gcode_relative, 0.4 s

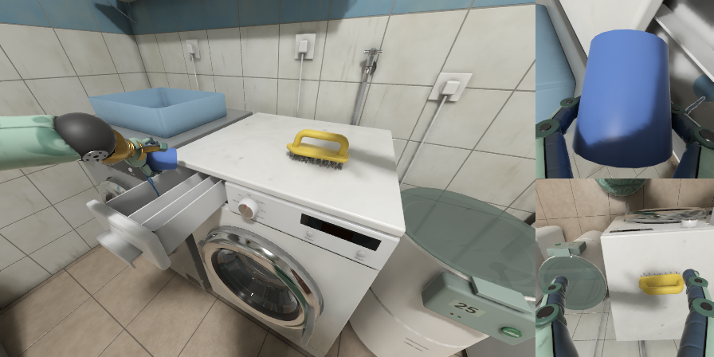R 358 11 1147, 0 0 -100, 0 100 0, 83, tips 0 -50 96, 0 49 97. L 327 448 884, 69 38 -61, -50 -36 -79, 47, tips 0 29 96, 0 -28 97. Camera 111 42 1085, 74 38 -56, 46 -89 0

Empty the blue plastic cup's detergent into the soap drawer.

T2 G91 G1 X-5.1 Y2.9 Z0.0 A-7.6 B-12.2 C0.8 S32.0
